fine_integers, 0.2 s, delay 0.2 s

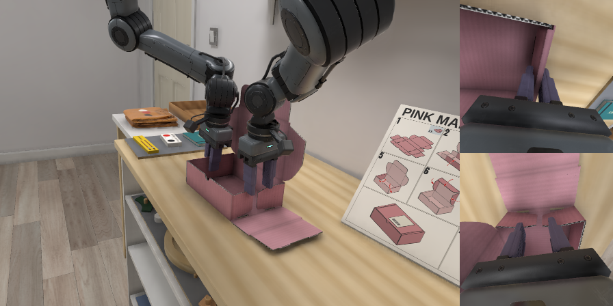R 310 -99 71, 7 7 -99, -98 -16 -8, 43. L 289 113 44, -1 13 -99, -9 99 13, 15. Base. Camera -92 -693 402, 45 83 -34, 89 -46 6
31019,-9860,7082,-23155,19723,-130,4318,28866,11317,4363,1478,-31269,-2062,1490,0,0,0

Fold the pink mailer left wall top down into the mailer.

30460,-10345,5798,-23315,19841,-105,4572,28581,11623,3858,1477,-31190,-2504,764,1,-4,2
